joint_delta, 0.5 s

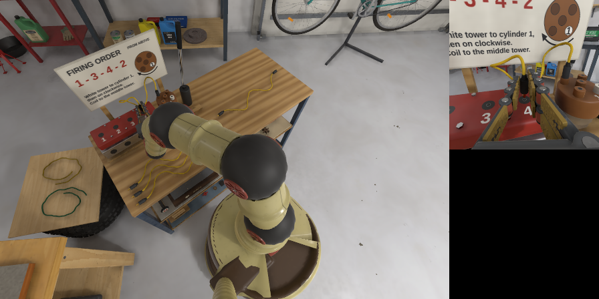R joints -14 20 76 59 -151 62 -14, 796 66 170, 97 -20 -11, -20 -98 4, 15. Torso joints 267. Base. Camera 30 153 960, 37 -30 -88, -62 -79 0

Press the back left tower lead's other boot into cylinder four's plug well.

R501522500486497507504485 B500500500
